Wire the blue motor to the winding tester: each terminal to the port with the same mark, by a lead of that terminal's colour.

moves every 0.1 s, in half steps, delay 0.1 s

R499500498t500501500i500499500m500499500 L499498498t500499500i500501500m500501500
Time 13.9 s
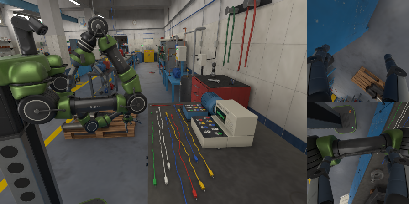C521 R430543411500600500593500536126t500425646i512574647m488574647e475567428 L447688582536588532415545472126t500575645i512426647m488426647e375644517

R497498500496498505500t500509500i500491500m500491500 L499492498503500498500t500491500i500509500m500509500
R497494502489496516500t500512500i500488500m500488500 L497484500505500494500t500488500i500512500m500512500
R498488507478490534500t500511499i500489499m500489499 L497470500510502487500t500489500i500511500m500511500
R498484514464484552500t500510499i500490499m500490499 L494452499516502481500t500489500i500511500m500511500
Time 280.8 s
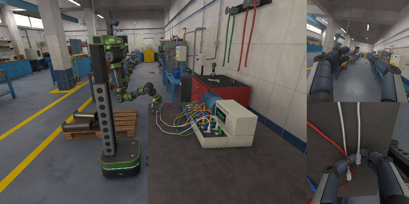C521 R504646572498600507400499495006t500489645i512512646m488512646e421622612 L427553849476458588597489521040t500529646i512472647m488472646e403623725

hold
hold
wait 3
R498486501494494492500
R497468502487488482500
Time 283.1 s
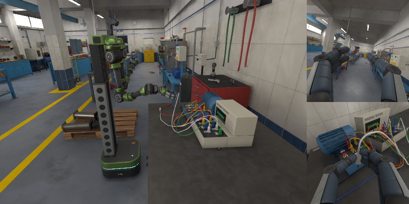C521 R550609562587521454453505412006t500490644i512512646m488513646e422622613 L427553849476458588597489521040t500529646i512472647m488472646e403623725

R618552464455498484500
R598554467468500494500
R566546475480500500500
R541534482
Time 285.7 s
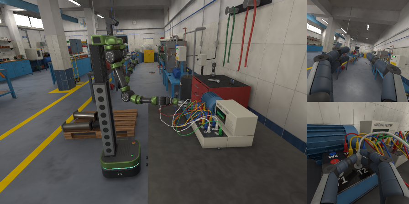C521 R570624555588505452453488412005t500491643i512512646m488513646e437618605 L427553849476458588597489521040t500529646i512472647m488472646e403623725

R500524500501500504500
R500530500502500506500
R500534500
R502536499
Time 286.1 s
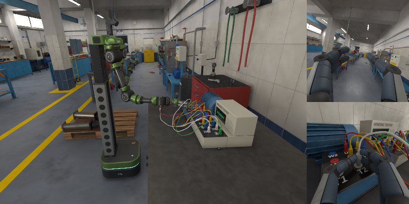C521 R570625555588506452453487413005t500491643i512513647m488513646e437618605 L427553849476459588597489521040t500529646i512472647m488472646e403623725

R502536499504500505500
hold
R500526497
R500516497504500502500
R500504497502500499500
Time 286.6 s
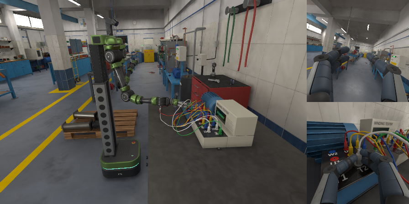C521 R570626555588506452453487413005t500491643i512512647m488513646e437618605 L426553849476459588597489521040t500529646i512472647m488472646e403623725

R500500497
R500496497
hold
hold
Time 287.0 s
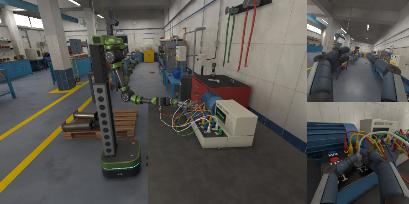C521 R570626555588506452453487413005t500491643i512512646m488513646e436619606 L427553849476458588597489521040t500529646i512472647m488472646e403623725

R499496498
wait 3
R499498498t500521488i500481491m500481491
Rt500506496i500494496m500494496
Rt500487501i500510499m500509499
R497498502t500481502i500516500m500514500
R480492513503498500500t500479502i500517501m500516501
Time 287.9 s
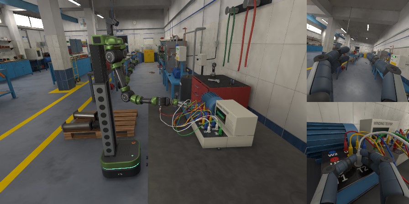C521 R570625555588506452453488413015t500485644i512516645m488517645e436619606 L427553848476458588597489521040t500529646i512472647m488472646e403623725

R459486526507498502500t500489501i500510501m500509501
R437478542522498509500t500497500i500503500m500503500
R423476558538496517500
R425478569551496524500
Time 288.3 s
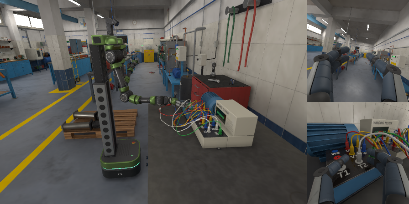C521 R564624559588511454454492411041t500470645i512529646m488528646e429621610 L427553848476458588597489521040t500529646i512472647m488472646e403623725

R434486572559498528500
R448490574561502534500
R458492577563504538500
R466494578561508542500
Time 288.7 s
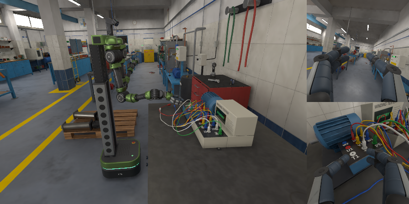C521 R554622571584538462455512412041t500470645i512528646m488528646e423622613 L427553849476458588597489521040t500529646i512472647m488472646e403623725

R470496580561510544500
R474498582560516547500
R477502582562520549500
R481510582561528552500
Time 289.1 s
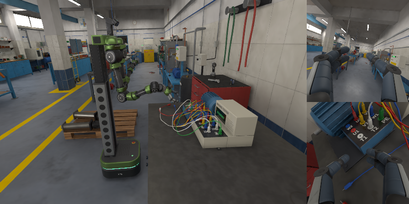C521 R549622584569568475445528422041t500470645i512528646m488528646e427621613 L427553849476458588597489521040t500529646i512472647m488472646e403623725

R487518580559532556500
R491528574557540560500
R496536568557544562500
R500546557552550563500
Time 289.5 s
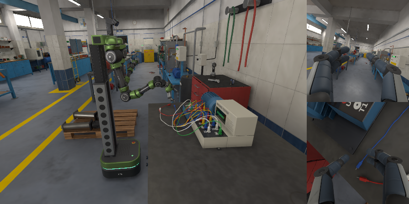C521 R547626596542590491423529443041t500470645i512528646m488528646e437619612 L427553849476458588597489521040t500529646i512472647m488472646e403623725

R505554546545552564500
R504556532536548558500
R504552519526540551500
R503540510518528537500
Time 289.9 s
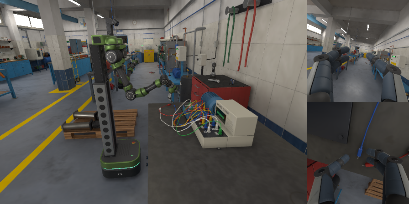C521 R547635604509599507405510472041t500470645i512528646m488528646e449615611 L427553849476458588597489521040t500529646i512472647m488472646e403623725

R501526504511518524500
R498514501505510514500
hold
hold
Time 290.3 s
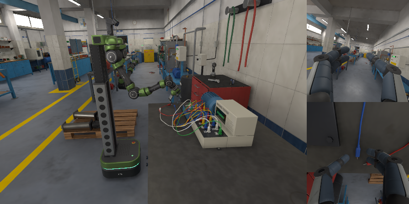C521 R547640605495599513402498482041t500470645i512528646m488528646e453613611 L427553849476458588597489521040t500529646i512472647m488472646e403623725

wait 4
R499500498
hold
hold
hold
R498512497500498500500t500503500i500497500m500497500
R498526497t500504500i500496500m500496500
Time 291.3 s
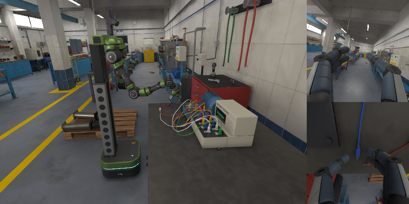C521 R547640605495599513402497482041t500471645i512528646m488528646e453613611 L427553849476458588597489521040t500529646i512472647m488472646e403623725

R498534497t500504500i500496500m500496500
R498534497500498500500t500504500i500496500m500496500
R496524498t500504500i500496500m500496500
Rt500504500i500496500m500496500
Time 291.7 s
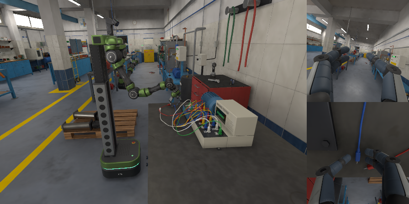C521 R547645604495599513402497481031t500476645i512523646m488523646e451614611 L427553849476458588597489521040t500529646i512472647m488472646e403623725

R497504500t500504500i500496500m500496500
Rt500504500m500496500
Rt500504500i500496500m500496500
Rt500504501m500496501
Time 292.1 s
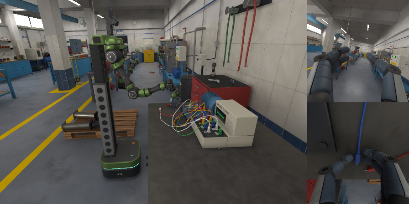C521 R547646604495599513402497481022t500480645i512520646m488518646e451614611 L427553849476458588597489521040t500529646i512472647m488472646e403623725

Rt500504501i500496501m500496501
Rt500504500m500495500
Rt500505500i500496501m500494500
Rt500506500i500495500m500494500
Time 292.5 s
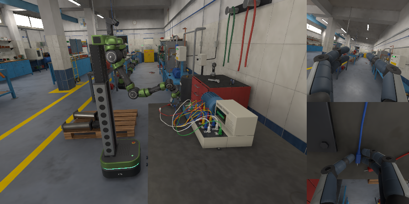C521 R547646604495599513402497481013t500485646i512517647m488513647e451614611 L427553849476458588597489521040t500529646i512472647m488472646e403623725

Rt500503500i500495500m500497500
Rt500499500i500494500m500500499
Rt500506498i500497499m500494498
Rt500514494i500491496m500488495
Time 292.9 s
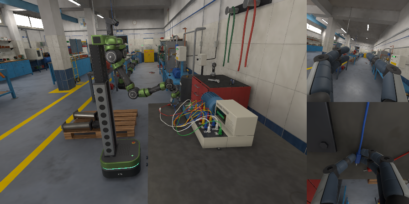C521 R547646604495599513402497481010t500487646i512514647m488512647e451614611 L427553849476458588597489521040t500529646i512472647m488472646e403623725

Rt500521490i500486494m500482493
Rt500522488i500485493m500481491
Rt500521489m500481492
hold
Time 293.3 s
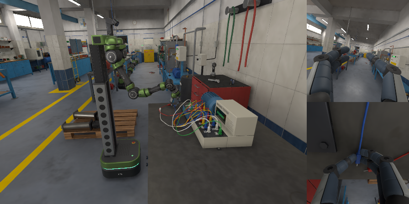C521 R547646604495599513402497481006t500489645i512513646m488511647e451614611 L427553849476458588597489521040t500529646i512472647m488472646e403623725

Rt500520490
hold
R497500500
R497488500497496492500
R497472500493490480500
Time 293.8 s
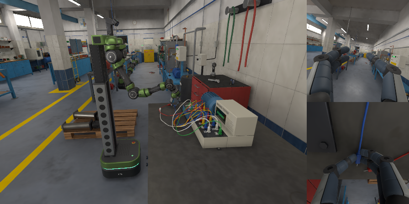C521 R547646604495599513402498481006t500490645i512513646m488512647e451614611 L427553849476458588597489521040t500529646i512472647m488472646e403623725

R497444500482478463500
R496422498473466448500
R501410494464458439500
R507408490458454437500
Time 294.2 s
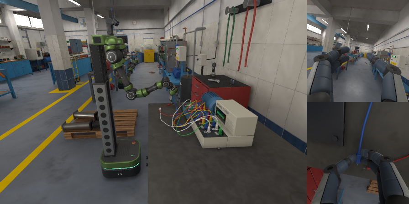C521 R548636604518598501408517465006t500490645i512513646m488512647e443617612 L427553849476458588597489521040t500529646i512472647m488472646e403623725

R520410483453456438500
R529414476450458440500
R540418467446462441500
R550422460441466442500
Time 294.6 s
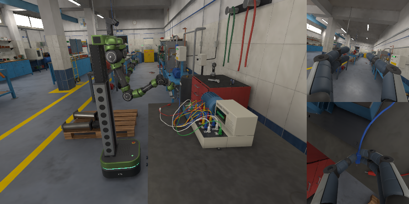C521 R553622600551585485428532438006t500490645i512513646m488512647e437619614 L427553849476458588597489521040t500529646i512472647m488472646e403623725

R558430451438470444500
R567438442436474445500
R575452436434480449500
R581466429432484453500
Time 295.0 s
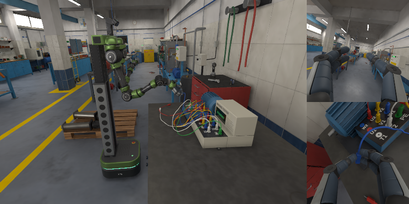C521 R564611592576558470449526418006t500490645i512513646m488512647e436619613 L427553849476458588597489521040t500529646i512472647m488472646e403623725

R586482428432490459500
R589500425431494465500
R594520422431498472500
R596538425434500479500
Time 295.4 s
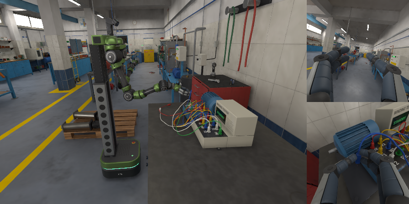C521 R579609580587527458456504410006t500490645i512513646m488512647e442617610 L427553849476458588597489521040t500529646i512472647m488472646e403623725

R589550433446500488500
R578554447459500498500
R554546462474502502500
R535532476485502504500
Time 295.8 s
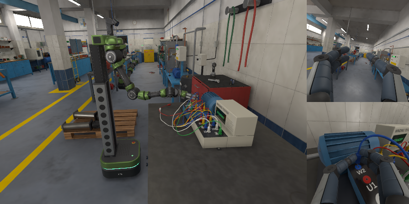C521 R592617570588512453455482412006t500490645i512513646m488512647e453612606 L427553848476458588597489521040t500529646i512472647m488472646e403623725

R516518488492500503500
R506508495497500502500
hold
R500500500
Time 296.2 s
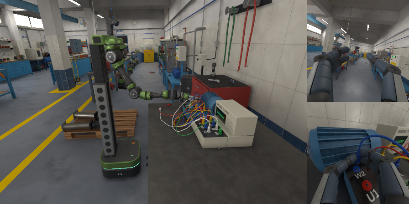C521 R594620568587511452455479413006t500490645i512513646m488512647e455611605 L427553848476458588597489521040t500529646i512472647m488472646e403623725

hold
hold
hold
R497502500503500500500t500522488i500483493m500479490
R497506500504500502500t500524486i500481492m500477489
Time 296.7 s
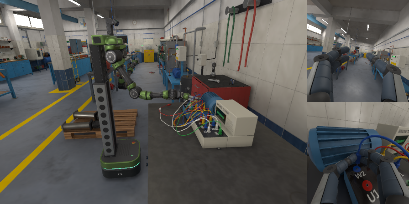C521 R595620569587512452455479413006t500490645i512512646m488512647e456611605 L427553848476458588597489521040t500529646i512472647m488472646e403623725

R497514500i500481491
R497516500t500524486m500476488
R497518500t500524486
R497516500
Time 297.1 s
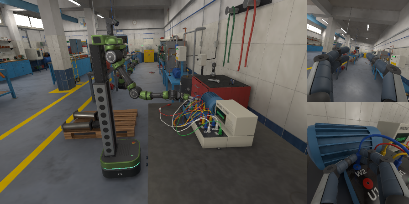C521 R595622569587513453456480413005t500490644i512512646m488512647e456611605 L427553848476458588597489521040t500529646i512472647m488472646e403623725

hold
R497508500
hold
hold
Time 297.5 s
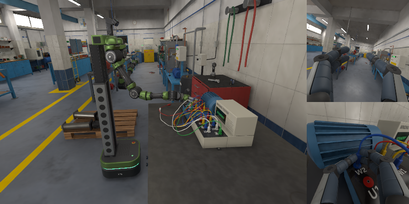C521 R594623569587513453455480413005t500490644i512513646m488512647e456611605 L427553849476458588597489521040t500529646i512472647m488472646e403623725

hold
R498516501501500502500t500525485i500480490m500475487
R498526501502500503500
R500532500
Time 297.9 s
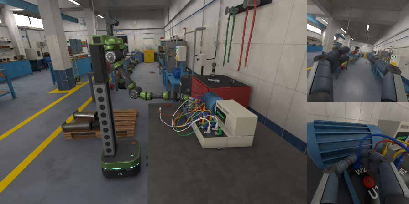C521 R594624569587513453455480413005t500491644i512513646m488512647e456611605 L427553849476458588597489521040t500529646i512472647m488472646e403623725

R500532500502500506500
R500534500
R499536498
R499528498
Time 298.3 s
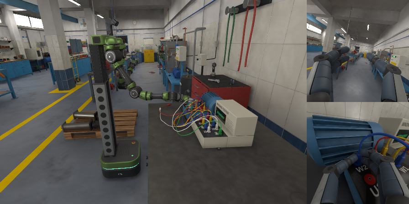C521 R595626569587514452455480413005t500491643i512513646m488513648e456610605 L427553849476459588597489521040t500529646i512472647m488472646e403623725

R499526498
R499516498503500500500
R497504500502498499500
R497500500
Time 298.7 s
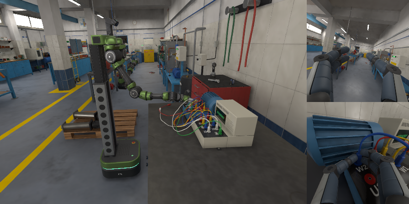C521 R594626569587513452455480413005t500491643i512513646m488513648e456610605 L427553849476459588597489521040t500529646i512472647m488472646e403623725

R499496498
hold
R497496500
hold
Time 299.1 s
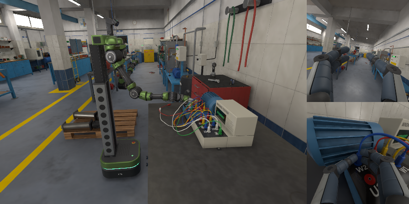C521 R594626569587513453456480412005t500491643i512513646m488513648e456611605 L427553849476458588597489521040t500529646i512472647m488472646e403623725

Rt500520490i500483493m500478490
Rt500517492i500485494m500480491
R499496498
Rm500481491
Rt500509495i500492496m500488494
R499498498t500493500i500505500m500503498
Rt500482502i500514501m500514499
R498498501t500481502i500515501m500516499
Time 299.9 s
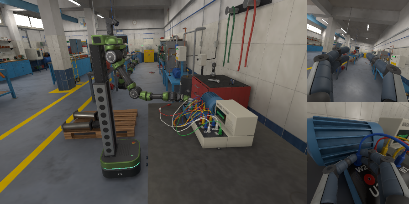C521 R594625568587513453456480412011t500487644i512515645m488515646e456611605 L427553848476458588597489521040t500529646i512472647m488472646e403623725

Rm500513500
Rt500495500i500505500m500505500
Ri500501500
hold
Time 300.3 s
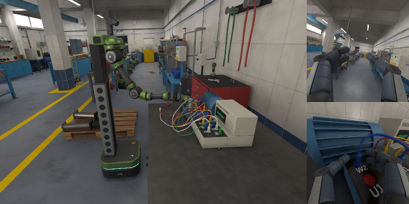C521 R595625569587513453456480412040t500471645i512528646m488528646e456611605 L427553848476458588597489521040t500529646i512472647m488472646e403623725

hold
R494498502500502497500
R478490511500504493500
R456480525500506487500
R432466543517516472500
R413454558537526460500
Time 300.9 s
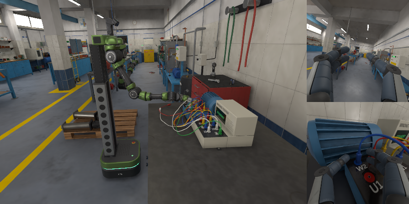C521 R591624571587510451453483413040t500471645i512528646m488528646e450614608 L427553848476458588597489521040t500529646i512472647m488472646e403623725

R406456568561534454500
R409466569575536453500
R412482563583536460500
R416496555586536465500
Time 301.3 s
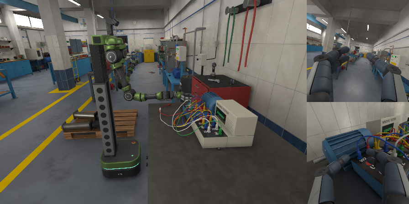C521 R577617581579508439439522424040t500471645i512528646m488528646e436620616 L427553849476458588597489521040t500529646i512472647m488472646e403623725

R420502550587536472500
R425502547588536474500
R426500545589534478500
R429500546588534481500
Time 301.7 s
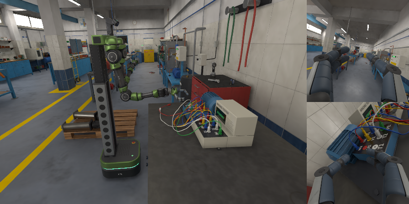C521 R565618589569527433434562457040t500471645i512528646m488528646e428622619 L427553849476458588597489521040t500529646i512472647m488472646e403623725

R433500548589534485500
R434504549589534488500
R436508551590534493500
R437510552590534497500
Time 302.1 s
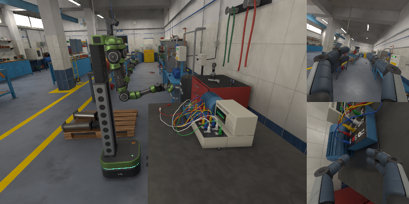C521 R555619595562550439436577498040t500471645i512528646m488528646e425622620 L427553849476458588597489521040t500529646i512472647m488472646e403623725

R438514554590536503500
R438520554589536508500
R437528552586538518500
R440538550584538525500
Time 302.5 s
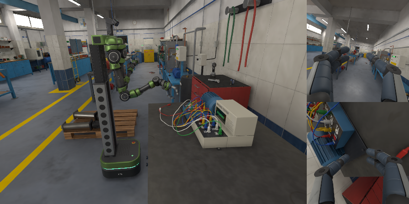C521 R544622605551578463441562552040t500471645i512528646m488528646e427622622 L427553849476458588597489521040t500529646i512472647m488472646e403623725

R445550544581540534500
R453560538576540541500
R465564526562534543500
R476562515546528541500
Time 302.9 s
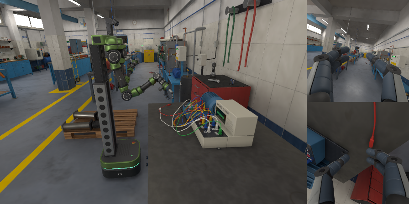C521 R535631613530595493449523583040t500471645i512528646m488528646e434620622 L427553849476458588597489521040t500529646i512472647m488472646e403623725

R488550507530520533500
R494536502518514524500
R496520501511508514500
R497508500
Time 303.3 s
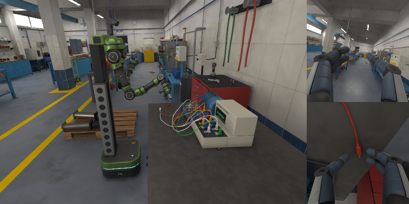C521 R533639615513599507456499590040t500471645i512528646m488528646e440619621 L427553849476458588597489521040t500529646i512472647m488472646e403623725

hold
hold
hold
R497512500500488500500t500505500i500495500m500496500
R497526500500478500500
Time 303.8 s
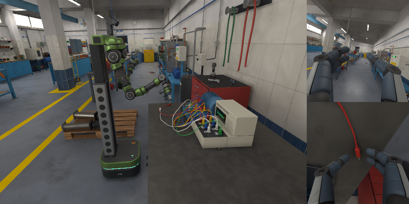C521 R533640615511599509458497590040t500471645i512528646m488528646e440618621 L427553849476458588597489521040t500529646i512472647m488472646e403623725

R497536500500476500500t500505500i500495500m500496500
R496534498500480500500t500505500i500495500m500496500
R497524500t500505500i500495500m500496500
Rt500505500i500495500m500496500
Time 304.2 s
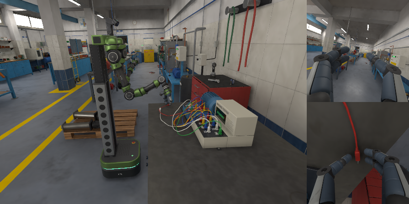C521 R533645615509599510447497585027t500478645i512521646m488523646e437619620 L427553849476458588597489521040t500529646i512472647m488472646e403623725

Rt500505500i500495500m500496500
R497502500t500504500i500495500m500496500
Rt500505500i500495500m500496500
Rt500505500i500495500m500496500
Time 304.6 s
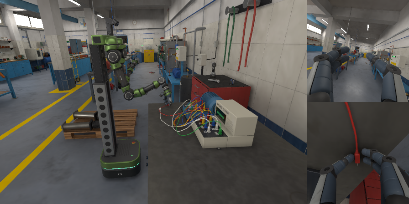C521 R533646615509599510446497584017t500484645i512516646m488518646e437619620 L427553849476458588597489521040t500529646i512472647m488472646e403623725

Rt500505500m500496500
Rt500505500i500496500m500496500
Rt500499500i500501500m500496500
Rt500504498i500496499m500497499
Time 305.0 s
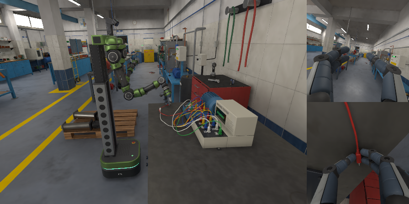C521 R533646615509599510446497584010t500488646i512514647m488515647e437619620 L427553849476458588597489521040t500529646i512472647m488472646e403623725

Rt500512494i500490496m500492496
Rt500520490i500485494m500487494
Rt500519490i500484493m500485494
hold
